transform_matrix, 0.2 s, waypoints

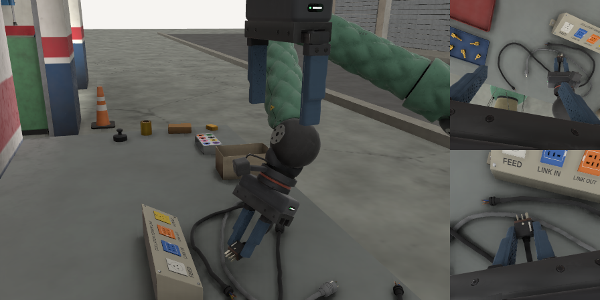R 713 -202 47, 50 2 -87, 29 -95 15, 25. L 744 -40 344, 0 0 -100, 0 -100 0, 110. Camera 994 368 445, -38 -87 -32, -92 40 1
right matrix: 0.816 0.289 0.500 0.713 0.323 -0.946 0.018 -0.202 0.479 0.147 -0.866 0.047; gripper: 0.025
left matrix: 1.000 0.001 -0.001 0.744 0.001 -1.000 0.002 -0.040 -0.001 -0.002 -1.000 0.344; gripper: 0.110

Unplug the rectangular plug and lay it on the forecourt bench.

right matrix: 0.768 0.319 0.555 0.708 0.357 -0.933 0.043 -0.200 0.532 0.165 -0.830 0.029; gripper: 0.000
left matrix: 1.000 0.001 -0.002 0.745 0.001 -1.000 0.002 -0.039 -0.002 -0.002 -1.000 0.344
